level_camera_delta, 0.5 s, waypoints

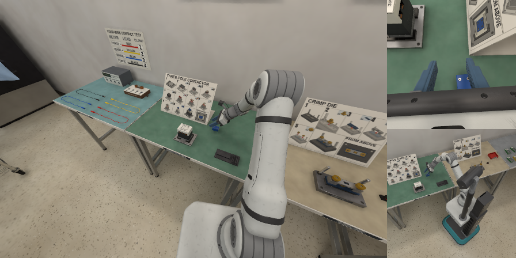R 127 598 636, -61 74 27, 38 -3 93, 47. Base. Head 9 46. Camera 687, 0 72 69, 100 0 0

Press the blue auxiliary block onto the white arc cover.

R517533505496500499500 B500500500
